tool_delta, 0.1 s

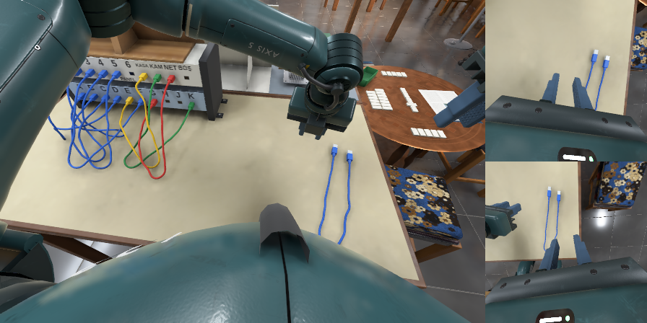R 319 204 241, -1 98 21, 100 0 2, 29. L 158 340 353, 13 93 34, 93 0 -36, 27. Base. Head 8 52. Camera 463, 0 79 62, 100 0 0

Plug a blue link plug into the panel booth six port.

R486523494500496499500 L512548524499504501500
